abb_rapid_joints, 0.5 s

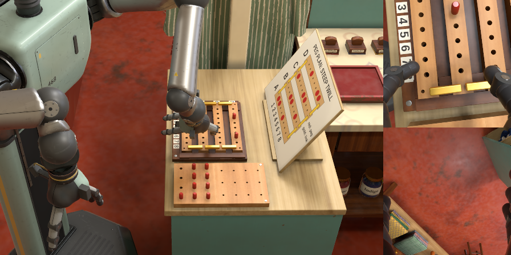R joints 158 60 -144 119 -85 30 45, 421 -383 281, 0 0 -100, 0 100 0, 126, tips 0 -75 145, 23 74 147, 0 74 147, -23 74 147. L joints 111 5 -138 103 -74 22 11, 441 217 68, -18 52 -83, 95 30 -2, 73, tips 0 52 145, 23 -102 129, 0 -39 147, -23 -100 132. Torso joints 776. Base. Camera 1007 -999 1300, -32 67 -67, 90 44 1
T_ROB_R: MoveAbsJ [157.8,59.6,-143.8,118.9,-84.7,29.5,45.4], vmax, fine, tool0;
T_ROB_R: g_MoveTo 126.1;
T_ROB_R: Set_thumb [0.0,-75.4,145.1];
T_ROB_R: Set_index [23.0,73.7,146.7];
T_ROB_R: Set_middle [0.0,73.7,146.7];
T_ROB_R: Set_ring [-23.0,73.7,146.7];
T_ROB_L: MoveAbsJ [111.4,4.9,-138.2,102.9,-74.3,22.2,11.0], vmax, fine, tool0;
T_ROB_L: g_MoveTo 73.1;
T_ROB_L: Set_thumb [0.0,51.8,145.2];
T_ROB_L: Set_index [23.0,-102.0,129.1];
T_ROB_L: Set_middle [0.0,-38.9,146.5];
T_ROB_L: Set_ring [-23.0,-99.8,131.7];
Set_torso [776.4];
Set_base [0.0,0.0,0.0];

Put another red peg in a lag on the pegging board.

T_ROB_R: MoveAbsJ [157.8,59.6,-143.8,118.9,-84.6,29.4,45.5], vmax, fine, tool0;
T_ROB_R: Set_thumb [0.0,-75.3,145.1];
T_ROB_R: Set_index [23.0,73.6,146.8];
T_ROB_R: Set_middle [0.0,73.6,146.8];
T_ROB_R: Set_ring [-23.0,73.6,146.8];
T_ROB_L: MoveAbsJ [111.4,5.1,-134.4,100.7,-70.8,23.3,13.7], vmax, fine, tool0;
T_ROB_L: g_MoveTo 40.9;
T_ROB_L: Set_thumb [0.0,35.8,145.2];
T_ROB_L: Set_index [23.0,-101.6,129.5];
T_ROB_L: Set_middle [0.0,-22.7,146.6];
T_ROB_L: Set_ring [-23.0,-102.5,129.1];
